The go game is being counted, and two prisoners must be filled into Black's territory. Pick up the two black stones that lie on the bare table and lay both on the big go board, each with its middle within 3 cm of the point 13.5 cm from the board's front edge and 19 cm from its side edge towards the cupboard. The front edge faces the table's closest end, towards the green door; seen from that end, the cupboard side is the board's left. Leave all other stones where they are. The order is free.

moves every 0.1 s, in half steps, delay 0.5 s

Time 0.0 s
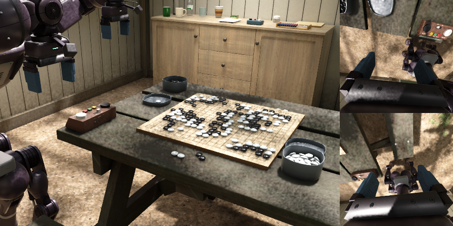C522 R428565454500600499446499416094e371532391 L449558585500600500446500416094e403531656

hold
L502504497495500497500
L508508491487498495500
L515514483478498490500
L521518475471498486500
L525520473465498484500
L526520471463498483500
L527520470463498483500
L528520468463498483500
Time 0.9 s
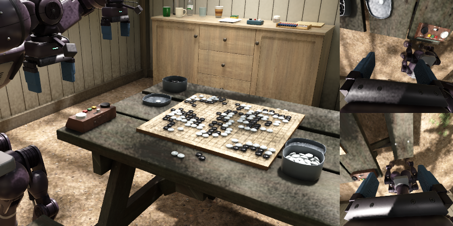C522 R428565454500600499446499416094e371532391 L450559584503600494447496415094e402532656

L531518467463498483500
L531518467463500483500
L532518465463502483500
L533518464462502485500e498534503
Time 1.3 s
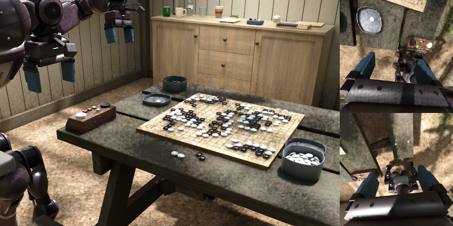C522 R428565454500600499446499416094e371532391 L455563578514595471447482417094e399538659

L535518460462502485500
L537516457462504485500
L541518454463506483500
L545518450463508483500
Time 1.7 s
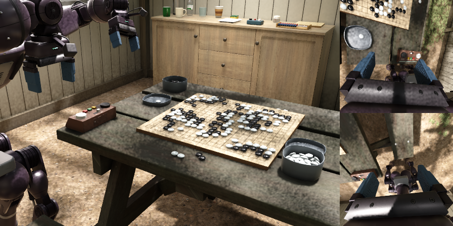C522 R428565454500600499446499416094e371532391 L461567571524582448444468424094e396546661

L548518445464510486500
L554516439466512487500
Re502500501 L557516434470514487500e572544468
L556516433474516489500e579532460
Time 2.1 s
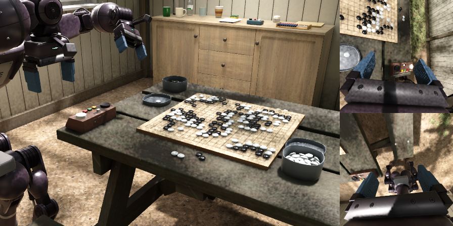C522 R428565454500600499446499416094e371532391 L468571563530562428438455435094e398554661

L555516435480518491500
L555514435488518493500
L553510434494518494500
L546512437498518496500
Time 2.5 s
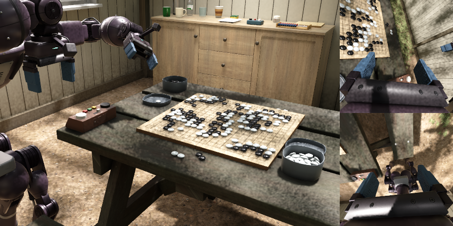C522 R428565454500600499446499416094e371532391 L479575551530539413429448452094e407563658

L543516439503518499500
L540516444507516500500
L538512448509516501489
L533512452512514500500
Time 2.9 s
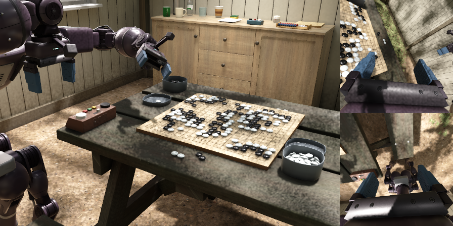C522 R428566454500600499446499416094e371533390 L490578537520527406421447468094e423571649

L532514456513512501500
L529514459513510501500e543496451
L529514459515510502490e540520447
L529516454519510499500e544534437
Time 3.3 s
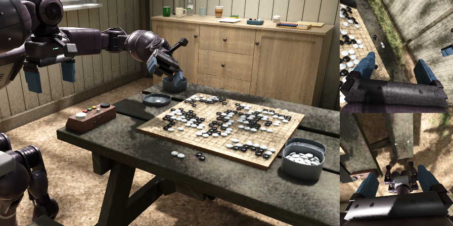C522 R428566454500600499446499416094e371533390 L499581525509529405417449477094e438571638

L532524449524510502500e546544425
L535526444527510502489e547542416
L533524443531508502500e549524408
L534528441536508502489e549504404
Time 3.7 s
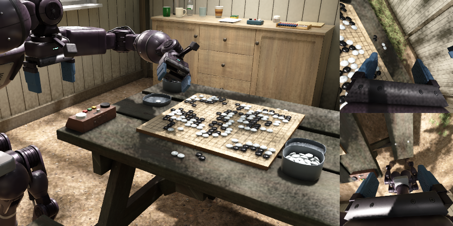C522 R428565454500600499446499416094e371533391 L505583515500537407416450480076e449568627

L534534439538506502500
L530534441538504502490
L527532446539500500500
L526534448539498500489
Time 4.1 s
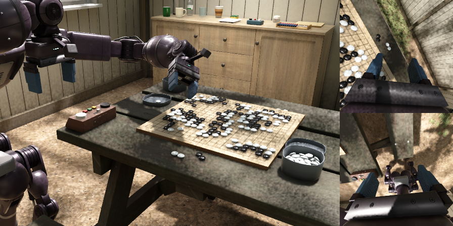C522 R428566454500600499446499416094e371532391 L512588505493552415414453478062e458576612

L522540450539498500500
L521540452539496500500
L519538456539494497500
L516538456539492497500
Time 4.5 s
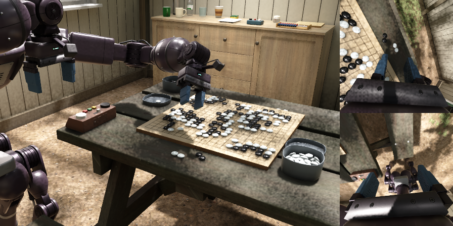C522 R428565454500600499446499416094e371532391 L518595492489573432414459470041e468577592

L515542458540492495500
L513542459540490495500
L512540460538488494500
L511538465535488495500
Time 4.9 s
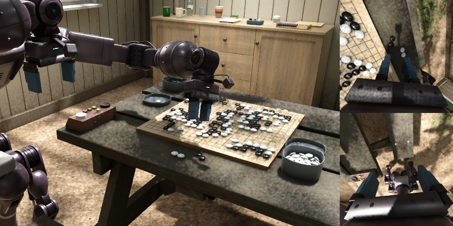C522 R428566454500600499446499416094e371532391 L523602482490589455415469458030e472574572

L508534470529490494500
L506526478522492494500
hold
hold
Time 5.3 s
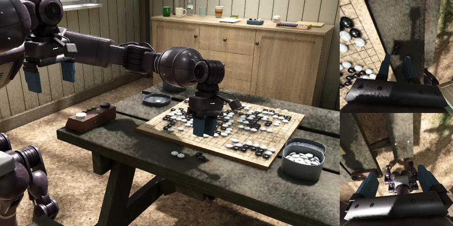C522 R428566454500600499446499416094e371532391 L526610474495598481417486446030e472571552

L499500502500500500500
R500500500 L498502499
L499504497
L497510494
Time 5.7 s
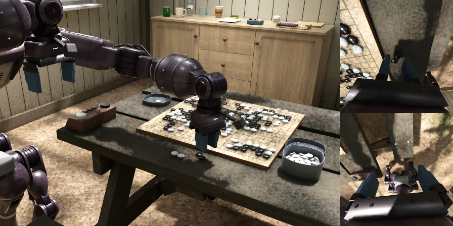C522 R428566454500600499446499416094e371532391 L528616468500600500421500439030e468569533

L494520490
L494532490
L499540495
L500534500
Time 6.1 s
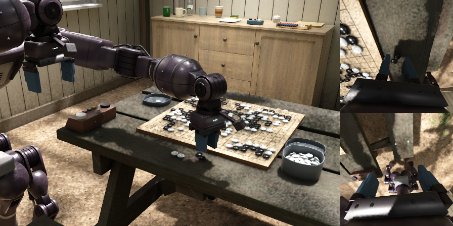C522 R428566454500600499446499416094e371532390 L528616468500600500421500439030e468569532

L500524500500500500496
L500514500
L500510500
L500506500500500500496
